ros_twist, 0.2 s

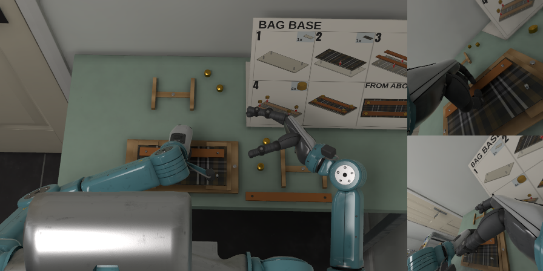R 433 -211 188, -1 100 -5, 97 0 -26, 96, tips 15 -12 123, 21 106 124, 4 106 125. L 443 -56 23, -1 -2 -100, -100 1 0, 5, tips 18 -30 107, 18 -62 108, 5 -37 69. Base. Camera -52 -124 1310, 39 2 -92, 3 -100 -1

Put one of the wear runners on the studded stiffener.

right_twist: {linear: {x: 0.000, y: 0.000, z: 0.000}, angular: {x: 0.00, y: 0.00, z: 0.00}}
right_gripper: {position: 0.096}
right_thumb: {thumb_x: 0.000, thumb_y: 0.000, thumb_z: 0.000}
right_index: {index_x: 0.000, index_y: 0.000, index_z: 0.000}
right_middle: {middle_x: 0.000, middle_y: 0.000, middle_z: 0.000}
left_twist: {linear: {x: 0.000, y: 0.001, z: -0.021}, angular: {x: 0.00, y: 0.00, z: 0.00}}
left_gripper: {position: 0.000}
left_thumb: {thumb_x: 0.000, thumb_y: 0.000, thumb_z: 0.000}
left_index: {index_x: 0.000, index_y: 0.000, index_z: 0.000}
left_middle: {middle_x: 0.000, middle_y: 0.000, middle_z: 0.000}
cmd_vel: {linear: {x: 0.000, y: 0.000}, angular: {z: 0.00}}
